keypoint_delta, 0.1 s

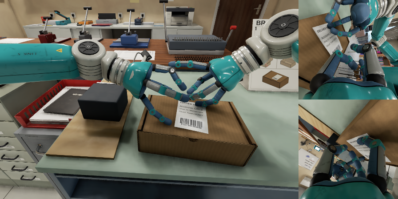R 114 199 332, -68 71 19, -26 0 -96, 10, tips 0 -12 123, 36 0 122, 0 12 123, -95 0 108. L 67 168 277, 93 31 -18, 35 -86 37, 72, tips 0 16 123, -17 0 87, 0 -69 123, -53 0 123. Base. Head 17 33. Camera 1049, 0 55 84, 100 0 0

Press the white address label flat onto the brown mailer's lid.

R501503499498501496500500505t500499500i512500502m500499501r500500500 L500500500499505498502497501t500500500i500500500r500500500 B500500500
